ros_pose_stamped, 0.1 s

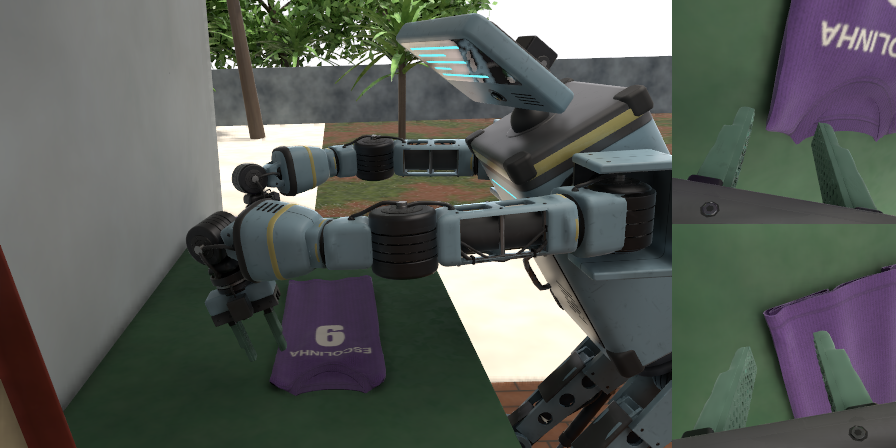R 621 -222 74, -33 0 -94, -94 0 33, 44. L 620 203 64, -34 0 -94, -94 2 34, 44. Base. Camera 496 1131 539, 0 -96 -27, -100 1 -3
right_pose: {position: {x: 0.6207, y: -0.2219, z: 0.0741}, orientation: {x: 0.696, y: -0.698, z: -0.117, w: 0.120}}
right_gripper: {position: 0.0441}
left_pose: {position: {x: 0.6199, y: 0.2035, z: 0.0639}, orientation: {x: 0.690, y: -0.703, z: -0.118, w: 0.122}}
left_gripper: {position: 0.0444}
base: {forward: 0.0000, left: 0.0000, turn_left: 0.000}

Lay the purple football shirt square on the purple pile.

right_pose: {position: {x: 0.6177, y: -0.2179, z: 0.0869}, orientation: {x: 0.677, y: -0.718, z: -0.109, w: 0.116}}
right_gripper: {position: 0.0461}
left_pose: {position: {x: 0.6223, y: 0.2041, z: 0.0763}, orientation: {x: 0.690, y: -0.704, z: -0.115, w: 0.123}}
left_gripper: {position: 0.0469}
base: {forward: 0.0001, left: 0.0000, turn_left: 0.000}
